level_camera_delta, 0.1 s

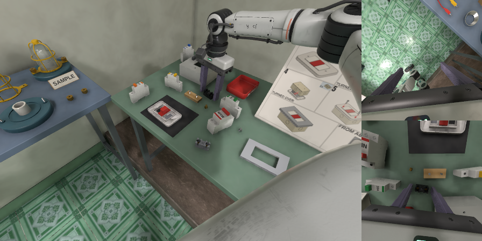R 115 437 545, 0 100 0, -63 0 78, 63. L -465 280 17, 0 100 0, -6 0 100, 128. Base. Head -29 48. Camera 455, 0 74 67, 100 0 0

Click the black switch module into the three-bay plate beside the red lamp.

R500500500500500500460 B500500500 E501500
